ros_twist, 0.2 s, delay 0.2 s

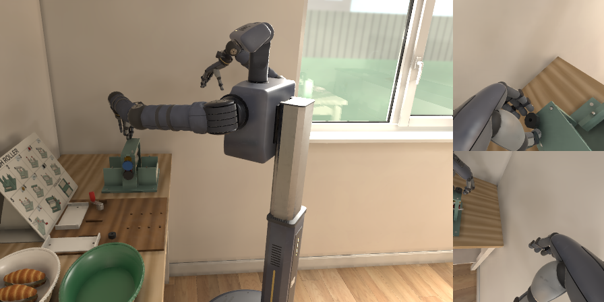R 456 -336 416, 0 0 -100, 100 0 0, 96, tips 15 -12 123, 21 106 124, 4 106 125, -13 107 122, -28 104 102. L 710 3 197, 0 0 -100, -49 87 0, 32, tips 16 -24 124, 21 -70 125, 4 -71 125, -12 -70 122, -28 -72 110. Base. Camera -499 1188 731, 46 -82 -34, -86 -50 4

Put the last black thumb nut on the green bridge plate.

right_twist: {linear: {x: 0.000, y: 0.000, z: 0.000}, angular: {x: 0.00, y: 0.00, z: 0.00}}
right_gripper: {position: 0.096}
right_thumb: {thumb_x: 0.000, thumb_y: 0.000, thumb_z: 0.000}
right_index: {index_x: 0.000, index_y: 0.000, index_z: 0.000}
right_middle: {middle_x: 0.000, middle_y: 0.000, middle_z: 0.000}
right_ring: {ring_x: 0.000, ring_y: 0.000, ring_z: 0.000}
right_little: {little_x: 0.000, little_y: 0.000, little_z: 0.000}
left_twist: {linear: {x: -0.003, y: 0.002, z: 0.100}, angular: {x: 0.00, y: 0.00, z: 0.00}}
left_gripper: {position: 0.033}
left_thumb: {thumb_x: 0.000, thumb_y: 0.000, thumb_z: 0.000}
left_index: {index_x: 0.000, index_y: 0.000, index_z: 0.000}
left_middle: {middle_x: 0.000, middle_y: -0.009, middle_z: 0.000}
left_ring: {ring_x: 0.000, ring_y: -0.010, ring_z: 0.000}
left_little: {little_x: 0.000, little_y: -0.012, little_z: 0.000}
cmd_vel: {linear: {x: 0.000, y: 0.000}, angular: {z: 0.00}}
